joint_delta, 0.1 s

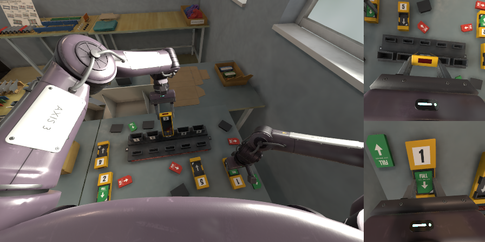R joints 68 65 -107 117 -60 -24 126, 322 -258 874, 0 1 -100, -19 98 1, 41. L joints 103 -3 -140 51 -76 66 143, 520 78 1050, -46 -8 -88, -16 99 0, 58. Torso joints 850. Base. Head 0 54. Camera 129 -2 1551, 58 0 -81, 0 -100 0

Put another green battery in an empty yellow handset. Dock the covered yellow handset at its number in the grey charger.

R500501500499501500498490 L499502505503500493502490 B500500500
